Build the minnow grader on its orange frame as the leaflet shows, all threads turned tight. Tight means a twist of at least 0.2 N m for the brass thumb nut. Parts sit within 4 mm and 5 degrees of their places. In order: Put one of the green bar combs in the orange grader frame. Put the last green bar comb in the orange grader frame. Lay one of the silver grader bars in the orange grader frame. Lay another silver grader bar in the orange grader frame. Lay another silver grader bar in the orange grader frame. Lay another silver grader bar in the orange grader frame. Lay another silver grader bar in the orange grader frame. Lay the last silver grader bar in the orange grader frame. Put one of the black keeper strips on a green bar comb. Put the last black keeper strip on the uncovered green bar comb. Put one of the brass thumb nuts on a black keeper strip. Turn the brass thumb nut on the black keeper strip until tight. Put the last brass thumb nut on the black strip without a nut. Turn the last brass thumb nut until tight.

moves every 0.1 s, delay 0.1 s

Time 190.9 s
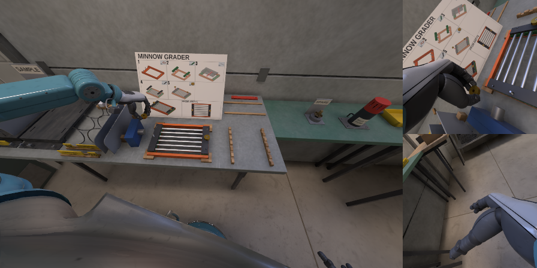C552 R606647235506549587586542471096t515488623i521606624m504606625e620562178 L438603355500600502447502415018t515471624i524438626m507439625e375542282 E518552

L507500488499480500500
L508499488499480499500
L508499488500480499500
L508500488500480500500
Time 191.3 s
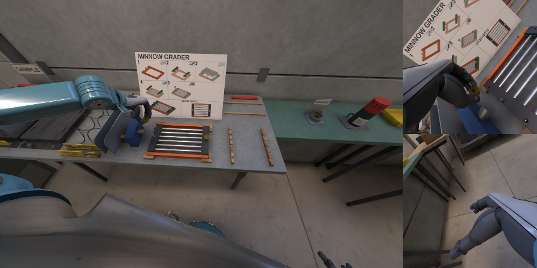C552 R606647235506549587586542471096t515488623i521606624m504606625e620562178 L441602350500600501474501404018t515471624i524438626m507439625e375543283 E518552

L508501488499480500500
L508503489499481500500
L507506489499482500500
L505510491499485500500
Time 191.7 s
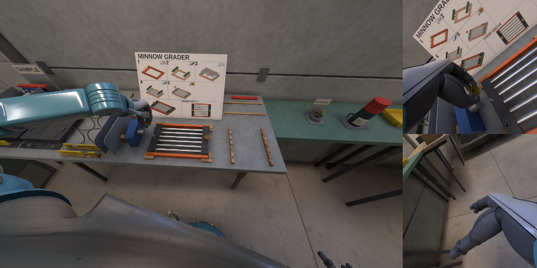C552 R606647235506549587586542471096t515488623i521606624m504606625e620562178 L444603345500600501502501400018t515471624i524438626m507439625e378549288 E518552

L503514495499489500500
L502513498500494500500
hold
hold
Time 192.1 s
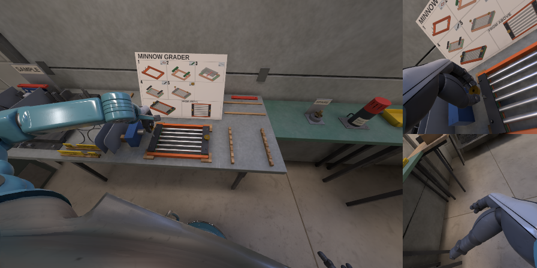C552 R606647235506549587586542471096t515488623i521606624m504606625e620562178 L446608342500600500519500402018t515471624i524438626m507439625e382556291 E518552

hold
L500506499501500500500
L499512499
L500513498501500500500
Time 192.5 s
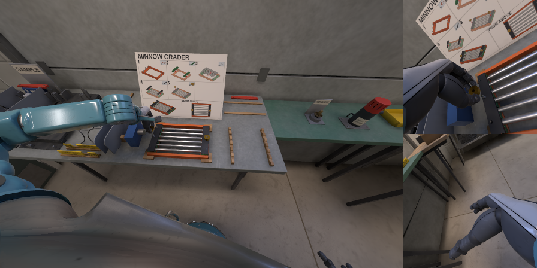C552 R606647235506549587586542471096t515488623i521606624m504606625e620562178 L446609342500600501520501402018t515471624i524438626m507439625e382556291 E518552

L500511499502500500500
L500510499
L500508500
L500505500
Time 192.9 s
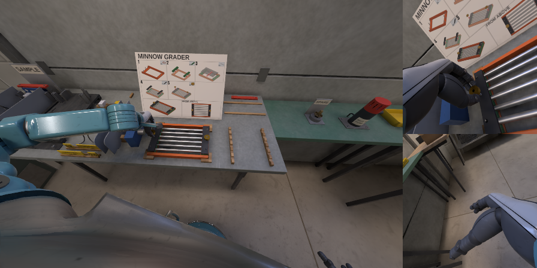C552 R606647235506549587586542471096t515488623i521606624m504606625e620562178 L446614342500600503520503402018t515471624i524438626m507439625e382558290 E518552

hold
hold
hold
L500502500
L500504500500499501500
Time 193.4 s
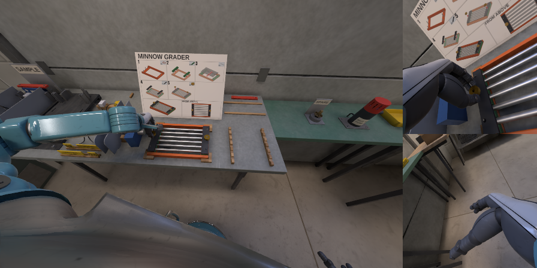C552 R606647235506549587586542471096t515488623i521606624m504606625e620562178 L446615342500600503520503402018t515471624i524438626m507439625e382558290 E518552

L500504500
L500503500500502500500
L500502500500511500500
L500501500500520500500
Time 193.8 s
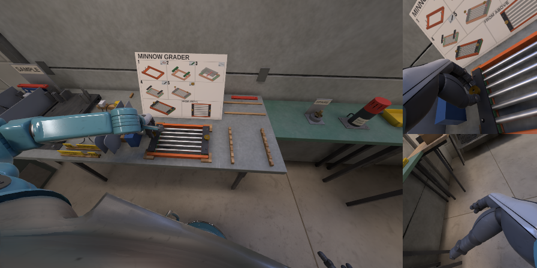C552 R606647235506549587586542471096t515488623i521606624m504606625e620562178 L446617342499600503519503402018t515471624i524437626m507439626e382559290 E518552

L500501500500529500500
L500500500499535500500
L500501500499539500500
L500501500499541499500
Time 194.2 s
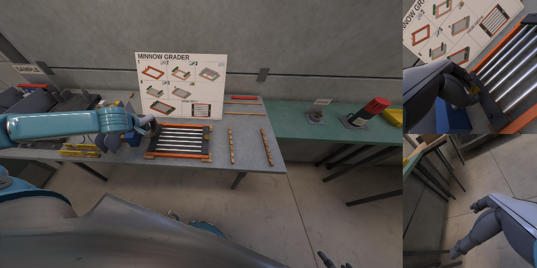C552 R606647235506549587586542471096t515488623i521606624m504606625e620562178 L446617342500600502480502402018t515471624i524437626m507439626e377550285 E518552

L500501500500538499500
L500501500500534499500
L500501500500531500500
L500501500500531500500
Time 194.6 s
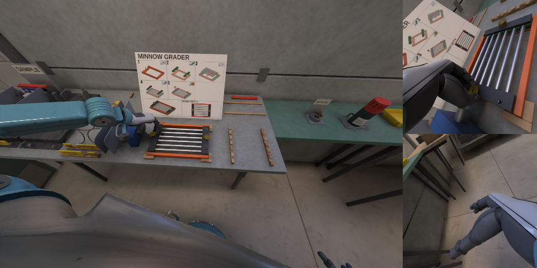C552 R606647235506549587586542471096t515488623i521606624m504606625e620562178 L446617342502600501432502427018t516471624i524437626m507439626e375545282 E518552

L500501500500532500500
L500501500500531500500
L500501500500528500500
L500501500500519500500
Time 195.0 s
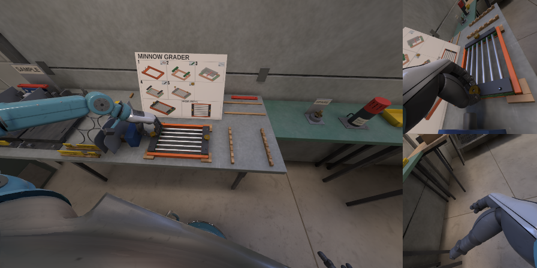C552 R606647235506549587586542471096t515488623i521606624m504606625e620562178 L446617342502600500407502463018t516471624i524437626m507439626e376548285 E518552

L500500500500509500500
hold
hold
L500501500t501486496i499509497m500505498
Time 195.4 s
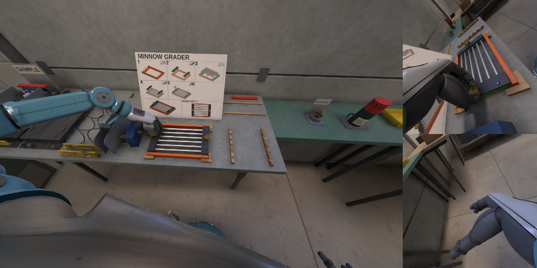C552 R606647235506549587586542471096t515488623i521606624m504606625e620562178 L446617342503600500402503480018t516471624i524437626m507439626e378550287 E518552

Lt500494499i500504499m500502499
Lt500501500i500499500m500499500
hold
Lt500502500i499498500m500498500
Lt500502500i500498500m500498500
Lt500504500i500496500m500496500
Lt500509500i500491500m500489500
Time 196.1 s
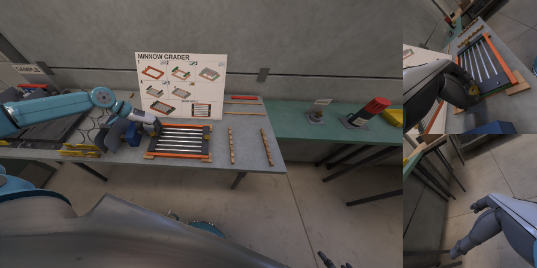C552 R606647235506549587586542471096t515488623i521606624m504606625e620562178 L446617342503600500402503480023t516474625i524434626m507436626e378550287 E518552

Li500490500m500488500
Lt499506500
hold
hold
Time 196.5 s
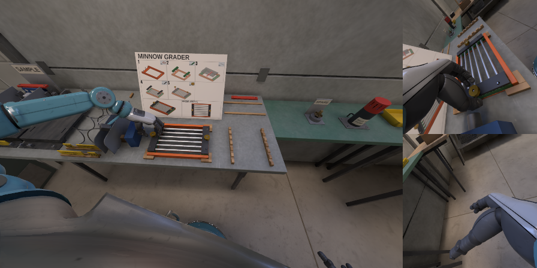C552 R606647235506549587586542471096t515488623i521606624m504606625e620562178 L446617342503600500402503480042t516482625i524424626m507424626e378550287 E518552

hold
L501500500
L502500500e501497502
L504500501
L504499501
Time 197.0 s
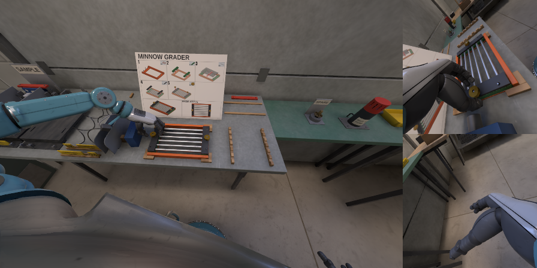C552 R607647235506549587586542471096t515488623i521606624m504606625e620562178 L447618342503600500402503480044t515482625i524424626m507424626e378550287 E518552

L506500500
L507500501
L506500504500499500500
L505500508500498500500
